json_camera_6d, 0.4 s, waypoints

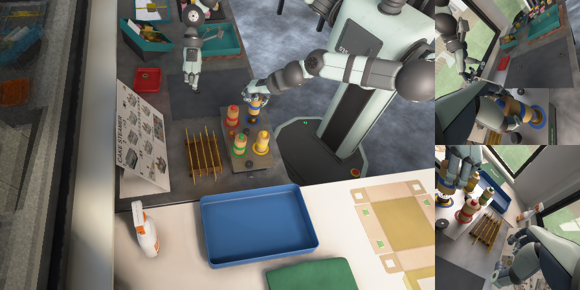R -70 -204 1025, -3 56 83, -7 83 -56, 24, tips 14 14 91, 14 64 92, 6 36 63, -8 34 55. L 124 -141 1016, -4 57 82, 87 42 -24, 29, tips 13 -18 104, 20 -59 105, 5 -60 105, -8 -36 47. Base. Camera 929, 4 -57 -82
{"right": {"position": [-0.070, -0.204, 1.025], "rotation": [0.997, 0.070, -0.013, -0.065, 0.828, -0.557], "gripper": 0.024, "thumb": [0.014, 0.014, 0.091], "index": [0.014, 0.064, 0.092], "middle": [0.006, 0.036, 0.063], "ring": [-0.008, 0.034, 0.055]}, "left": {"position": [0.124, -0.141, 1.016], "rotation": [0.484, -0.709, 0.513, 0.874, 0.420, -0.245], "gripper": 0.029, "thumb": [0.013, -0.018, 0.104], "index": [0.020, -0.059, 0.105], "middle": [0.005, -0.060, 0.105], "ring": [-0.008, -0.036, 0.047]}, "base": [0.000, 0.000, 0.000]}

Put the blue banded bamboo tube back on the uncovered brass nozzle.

{"right": {"position": [-0.078, -0.208, 1.026], "rotation": [0.997, 0.073, -0.011, -0.066, 0.828, -0.557], "gripper": 0.024, "thumb": [0.014, 0.014, 0.091], "index": [0.013, 0.064, 0.092], "middle": [0.006, 0.036, 0.063], "ring": [-0.008, 0.033, 0.055]}, "left": {"position": [0.124, -0.131, 1.030], "rotation": [0.484, -0.707, 0.515, 0.874, 0.422, -0.243], "gripper": 0.014, "thumb": [0.014, -0.037, 0.099], "index": [0.019, -0.050, 0.103], "middle": [0.004, -0.050, 0.101], "ring": [-0.008, -0.035, 0.047]}, "base": [0.000, 0.000, 0.000]}
